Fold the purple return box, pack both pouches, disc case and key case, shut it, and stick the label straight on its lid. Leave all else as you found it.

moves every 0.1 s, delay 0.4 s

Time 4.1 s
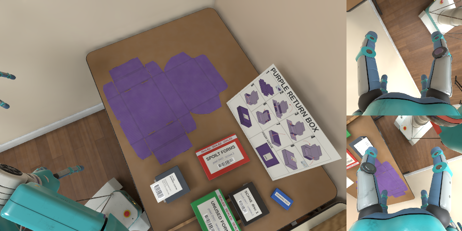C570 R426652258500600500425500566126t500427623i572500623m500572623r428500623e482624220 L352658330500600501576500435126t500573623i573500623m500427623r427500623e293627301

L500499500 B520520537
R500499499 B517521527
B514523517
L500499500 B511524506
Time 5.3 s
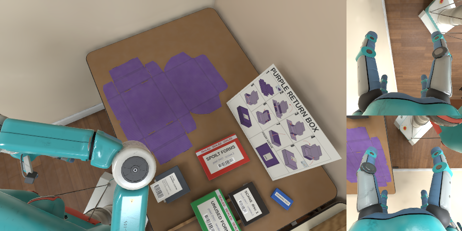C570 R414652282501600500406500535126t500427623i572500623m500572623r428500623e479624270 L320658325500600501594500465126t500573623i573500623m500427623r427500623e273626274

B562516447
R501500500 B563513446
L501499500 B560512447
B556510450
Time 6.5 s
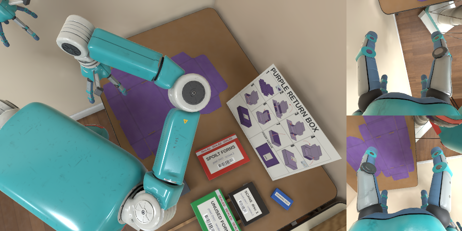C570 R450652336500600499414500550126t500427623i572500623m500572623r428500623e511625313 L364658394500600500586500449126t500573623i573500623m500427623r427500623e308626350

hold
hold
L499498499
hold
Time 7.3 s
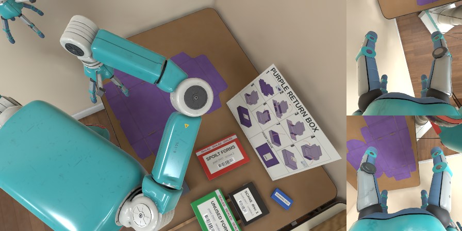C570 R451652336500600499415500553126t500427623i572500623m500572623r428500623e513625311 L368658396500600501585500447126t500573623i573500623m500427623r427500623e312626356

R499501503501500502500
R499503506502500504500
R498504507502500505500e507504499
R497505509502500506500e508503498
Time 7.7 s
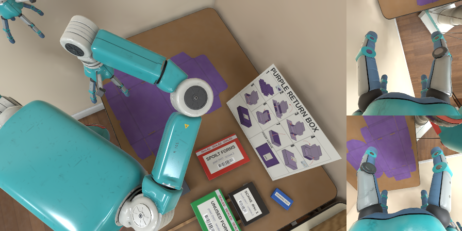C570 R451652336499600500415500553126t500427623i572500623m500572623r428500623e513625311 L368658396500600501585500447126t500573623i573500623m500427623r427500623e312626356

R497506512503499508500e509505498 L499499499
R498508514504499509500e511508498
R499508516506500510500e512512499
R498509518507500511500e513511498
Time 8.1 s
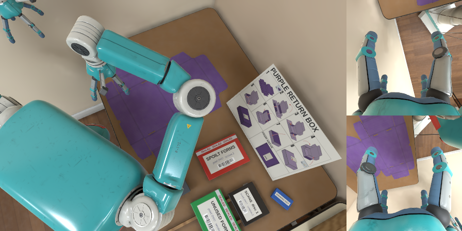C570 R450654339493600502415493553126t500427623i572500623m500572623r428500623e515626311 L368658396500600501585500447126t500573623i573500623m500427623r427500623e312626356

R499510521507499512500e514511497
R500510523508499512500e516514496
R501510524510499512500e516517496
R503510525511499513500e518517494
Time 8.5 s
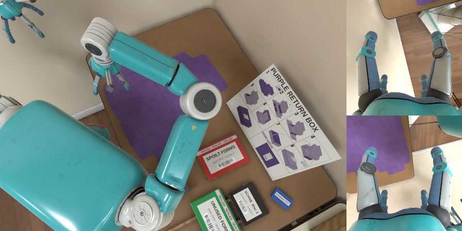C570 R449658346479597509417477551126t500427623i572500623m500572623r428500623e519630310 L368658396500600501585500447126t500573623i573500623m500427623r427500623e312626356

R505510526512499513500e518517493
R507510527514500513500e520519491
R509510527516500513500e519521491
R512510526517499512500e520521489
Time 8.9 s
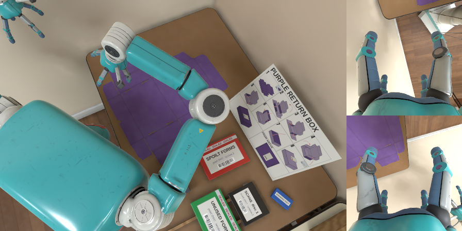C570 R449662355464591519421459547126t500427623i572500623m500572623r428500623e526636309 L368658396500600501585500447126t500573623i573500623m500427623r427500623e312626356

R515510525518500511500e521522486
R517510523520500511500e520522485
R520509521521500510500e520524483
R523508518523501508500e519523482
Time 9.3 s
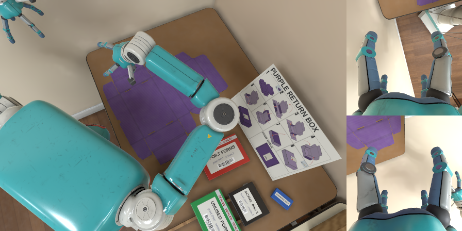C570 R452668369445574538433433533126t500427623i572500623m500572623r428500623e534644305 L368658396500600501585500447126t500573623i573500623m500427623r427500623e312626356

R525507514525501506500e518522481
R527504510528501504500e518523478
R527502504531500501500e517522477
R524497497533499497500e515517478
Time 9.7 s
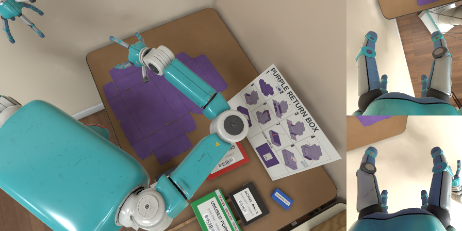C570 R460672380436550558444417509126t500427623i572500623m500572623r428500623e543653299 L368658396500600501585500447126t500573623i573500623m500427623r427500623e311626356

R518492490534497493500e512514480
R510489485533495490500e509510484
R504489482530494488500e507507487 L500499499
R498491479527492486500e506504489
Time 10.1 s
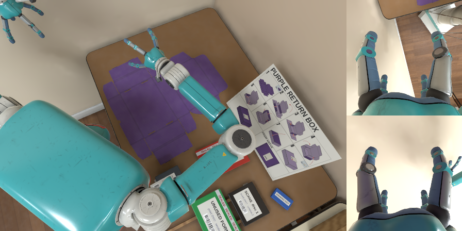C570 R472674384435519573447420473126t500427623i572500623m500572623r428500623e551663290 L368658396500600501585500447126t500573623i573500623m500427623r427500623e312626356

R494493478525491485500e505502491
R492498476524490484500e504500493
R491502474523489483500e503501494
R492507473522488482500e504501492
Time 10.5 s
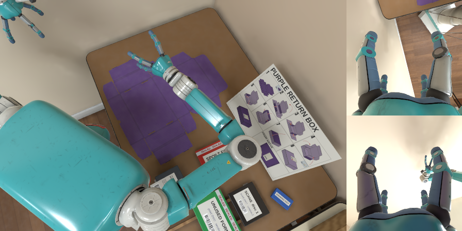C570 R476669377429495571440451436126t500427623i572500623m500572623r428500623e555667282 L368658396500600501585500447126t500573623i573500623m500427623r427500623e312626356

R493512472520488481500e504501492
R493517472519487480500e503500494
R495521472518487479500e504500492
R498526473516487478500e503501493
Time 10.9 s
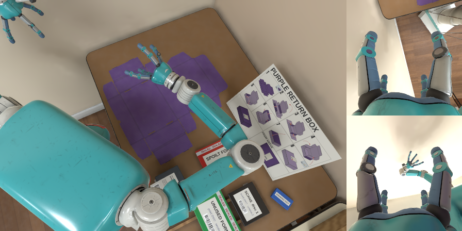C570 R472669366417491555445493417126t500427623i572500623m500572623r428500623e557668279 L368658396500600501585500447126t500573623i573500623m500427623r427500623e312626356

R501529475514487478500e504500492
R505531478513488478500e503499494
R508533480511488477500e503499494
R511534481510489477500e502499495
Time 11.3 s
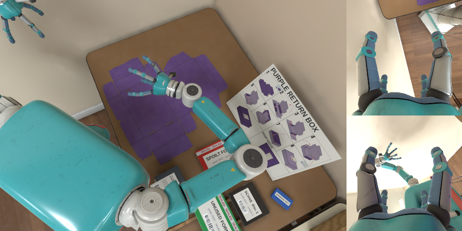C570 R469678354407505537466532412126t500427623i572500623m500572623r428500623e559668275 L368658396500600501585500447126t500573623i573500623m500427623r427500623e312626356

R515533484509490477500e503499493
R519533486508491477500e503499493
R521531489508492478500e502499495
R522529491507492478500e502499495
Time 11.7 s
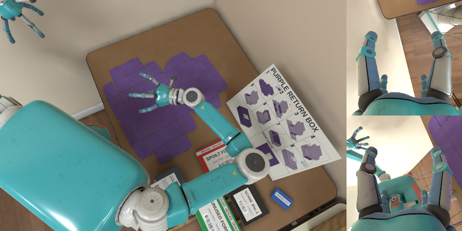C570 R472693344408532523497554416126t500427623i572500623m500572623r428500623e560668272 L368658396500600501585500447126t500573623i573500623m500427623r427500623e312626356

R524526493506493479500e502499495
R525524494505495480500e502499495
R525521495504496481500e502500495
R525518497504496482500e502500495
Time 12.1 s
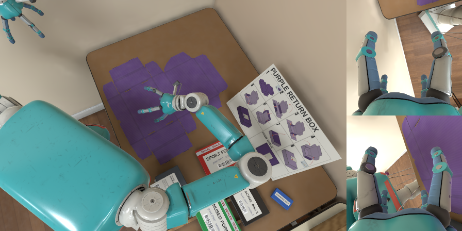C570 R481709338421558517528560425126t500427623i572500623m500572623r428500623e562668269 L368658396500600501585500447126t500573623i573500623m500427623r427500623e312626356

R525515499504497483500e501499497
R524513499504498484500e502499495
R522510499503498486500e501499497
R520508499502498488500e500500499
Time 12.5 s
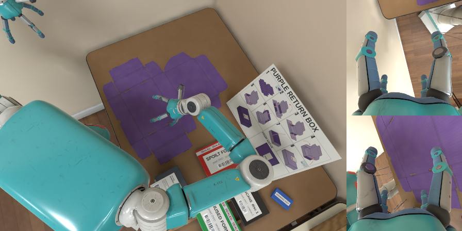C570 R492720336440578517551554432126t500427623i572500623m500572623r428500623e562668267 L368658396500600501585500447126t500573623i573500623m500427623r427500623e312626356

R518506501503499489500e500500499
R516505501503499490500e501501497
R513503500502499492500
R510502500501500494500
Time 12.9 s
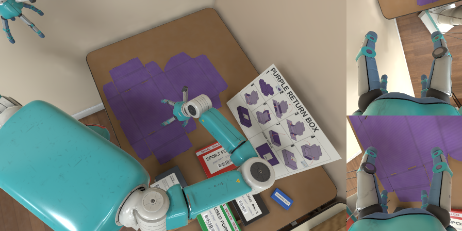C570 R503726335458589519564544437126t500427623i572500623m500572623r428500623e563667265 L368658396500600501585500447126t500573623i573500623m500427623r427500623e312626356

R508501500501500495500
R505500500
R502499499500500499500
hold
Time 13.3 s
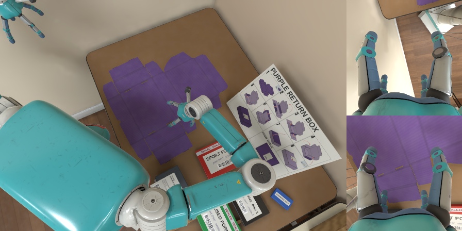C570 R510729336470593521571537439126t500427623i572500623m500572623r428500623e563668264 L368658396500600501585500447126t500573623i573500623m500427623r427500623e312626356

hold
hold
hold
R499498500
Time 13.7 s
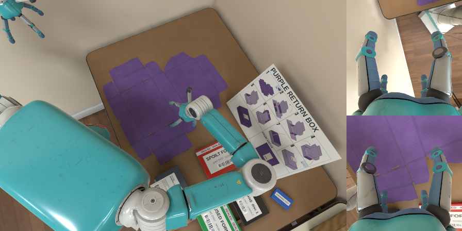C570 R512729336473594522572534440126t500427623i572500623m500572623r428500623e563667264 L368658396500600501585500447126t500573623i573500623m500427623r427500623e312626356

R499497499
hold
hold
R500499500
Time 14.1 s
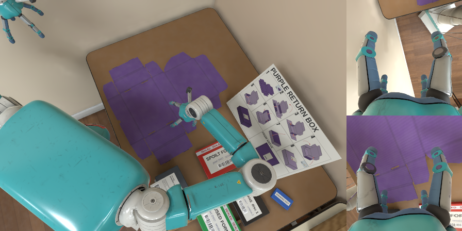C570 R512729336473594522572534440126t500427623i572500623m500572623r428500623e563667264 L368658396500600501585500447126t500573623i573500623m500427623r427500623e312626356

hold
hold
L499500500500499499500
L498503502500497498500
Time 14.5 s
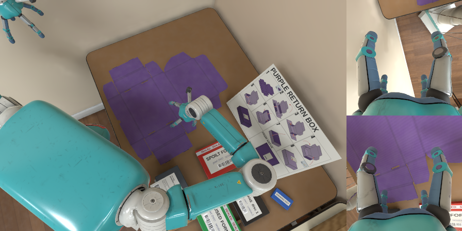C570 R512729336473594522572534440126t500427623i572500623m500572623r428500623e563667264 L368658396500600501585500447126t500573623i573500623m500427623r427500623e312626356

L497507505500496497500
L497510507500495496500
L498513508500493495500
L499517510499491494500e495517504
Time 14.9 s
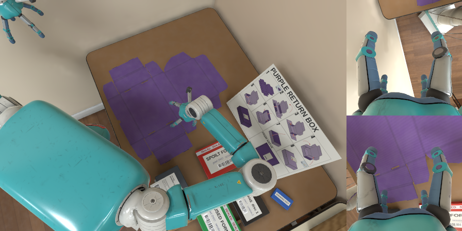C570 R512729336473594522572534440126t500427623i572500623m500572623r428500623e563667264 L367658396501600501585500448126t500573623i573500623m500427623r427500623e311627356

L501521511498491494500e495521506
L505524512498491493500e496525508
L508528512498490492500e497529509
L513531512497491492500e500530511
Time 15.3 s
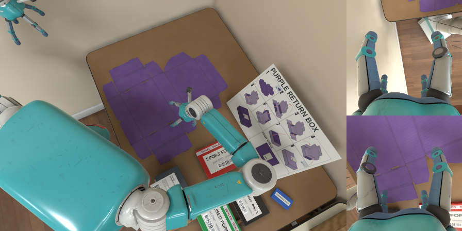C570 R512729336473594522572534440126t500427623i572500623m500572623r428500623e563667264 L367664400507600501590494456126t500573623i573500623m500427623r427500623e309631356

L520533511496492492500e504531514
L528535510496492492500e509531517
L535536508496494492500
L541535504496495493500e517531520
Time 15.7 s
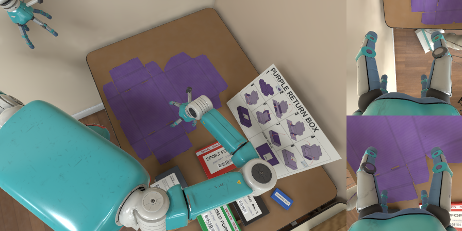C570 R512729336473594522572534440126t500427623i572500623m500572623r428500623e563667264 L370676405519598499594482470126t500573623i573500623m500427623r427500623e308642359

L548534500495497494500e521527521
L554532495496499494500e526524522
L557529491497500495500e532523523
L559526486497502497500e535517523
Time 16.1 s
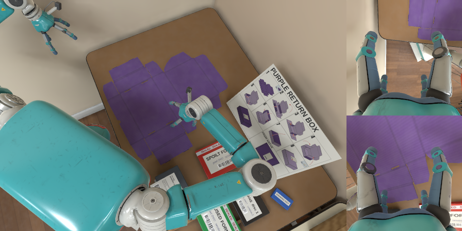C570 R512729336473594522572534440126t500427623i572500623m500572623r428500623e564667264 L384692409530595494593469481126t500573623i573500623m500427623r427500623e312655367

L559523481498503498500e537512522
L557519477499504498500e539508520
L554517474500505499500e540505518
L550514472501506500500e540501516
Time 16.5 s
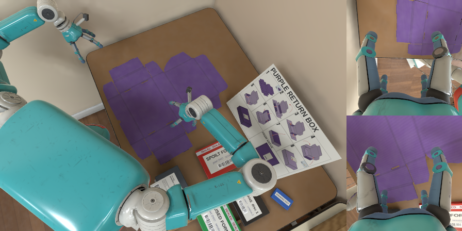C570 R512729336473594522572534440126t500427623i572500623m500572623r428500623e563666264 L408706406537592488591461485126t500573623i573500623m500427623r427500623e323667377

L544512472501506500500e538498513
L538511472502506501500e535497510
L532510473503505501500e532495508
L527509476503505501500e530494506
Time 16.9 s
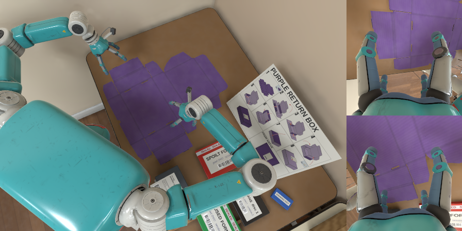C570 R512729336473594522572534440126t500427623i572500623m500572623r428500623e563667264 L434715396537591484589460479126t500573623i573500623m500427623r427500623e341671386

L522507479503505501500e527492505
L517505483503504501500e523493503
L512504486503503501500e517494502
L508503489502502501500e513496501
